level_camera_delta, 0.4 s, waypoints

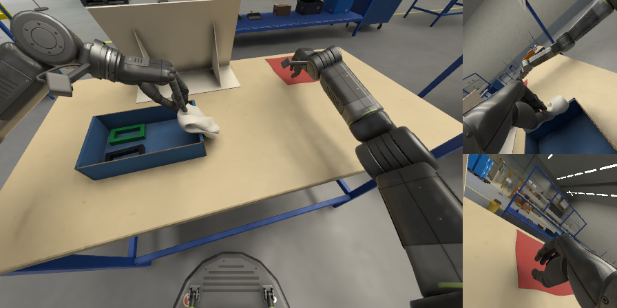R 262 332 659, 2 87 50, 4 -50 87, 15, tips 15 32 124, 21 62 125, 4 62 126, -12 63 122, -27 65 109. L -126 249 320, 35 93 9, -91 36 -21, 0, tips 16 -38 125, 21 -51 126, 4 -47 125, -13 -47 122, -27 -49 110. Base. Head 0 39. Camera 374, 0 82 57, 100 0 0

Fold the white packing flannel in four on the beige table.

R500500500500500500501t500500500i500500500m500500500r500500500l500500500 L460525489501498495500t502469486i498519492m501506496r500500500l500500500 B500500500
